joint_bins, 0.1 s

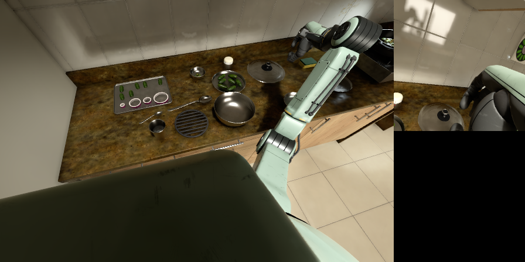R joints -39 54 93 25 -91 3, 564 564 1168, -5 43 -90, 56 76 34, 16, tips 23 32 129, 23 80 131, 8 52 89, -13 48 80. Torso joints 560. Base. Head 76 58. Camera 46 67 1526, 13 51 -85, 97 -24 0

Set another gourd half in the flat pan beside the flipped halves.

128 128 128 128 128 128 34 128 128 128 128 128 128 128 128 128 128 128 128 128 116 128 128 128 128
